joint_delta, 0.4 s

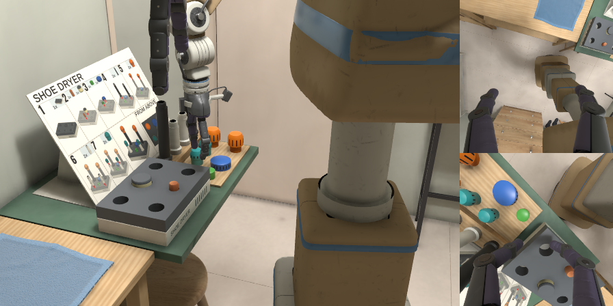R joints 68 45 -114 93 -51 -17 20, 313 -336 114, 0 0 -100, -43 90 0, 44, tips 0 -31 146, 0 30 146. L joints 128 36 -90 134 -84 37 -80, 266 222 502, 0 0 -100, 0 -100 0, 126, tips 0 75 146, 0 -74 147. Torso joints 666. Base. Camera 170 769 666, 5 -89 -45, -100 -6 -1

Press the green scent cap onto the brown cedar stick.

R451543480444585519437501t500500500i500501501 L500499500499499500499500 B500500500
